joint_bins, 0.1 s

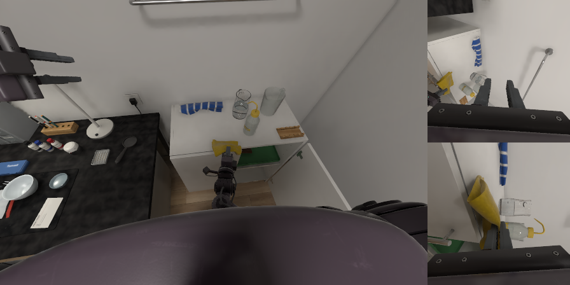R joints -12 9 -48 94 63 -6 -85, 468 -120 418, 94 -26 -23, 23 0 97, 3. L joints 92 96 -51 131 -63 12 36, 471 284 857, 76 -38 -53, 57 0 82, 29. Torso joints 791. Base. Camera 122 -6 1040, 54 -6 -84, -11 -99 0

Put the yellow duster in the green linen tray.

127 128 129 140 129 116 116 2 128 128 128 128 128 128 128 67 128 128 128 128
